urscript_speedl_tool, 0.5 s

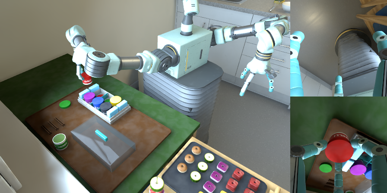R -353 657 1009, 0 100 1, 71 1 -71, 53, tips 0 -34 146, 32 17 146, -30 17 146. L 486 601 799, 0 100 0, -77 0 -64, 142, tips 0 82 147, 71 -41 147, -71 -41 147. Base. Camera 1547, -1 63 77, 100 2 0

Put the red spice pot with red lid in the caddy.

speedl(in_tool([-0.001, 0.070, -0.036, -0.01, 0.00, -0.55]), a=5) # right
rq_move(187) # right
set_thumb([0.000, 0.000, 0.000]) # right
set_index([0.000, 0.000, 0.000]) # right
set_middle([0.000, 0.000, 0.000]) # right
speedl(in_tool([0.000, 0.000, 0.000, 0.00, 0.00, 0.00]), a=5) # left
rq_move(0) # left
set_thumb([0.000, 0.000, 0.000]) # left
set_index([0.000, 0.000, 0.000]) # left
set_middle([0.000, 0.000, 0.000]) # left
set_base([0.000, 0.000, 0.000])
